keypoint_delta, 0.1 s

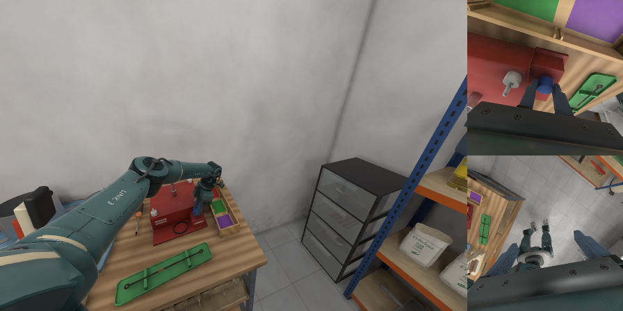R 318 62 135, 0 100 0, 91 0 -42, 110. L -167 526 538, -38 91 -17, 42 1 -91, 31. Base. Head 25 25. Camera 1449, 0 42 91, 100 0 0

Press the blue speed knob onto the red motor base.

R500500500 L499501500487499528513500472 B500500500 E499500
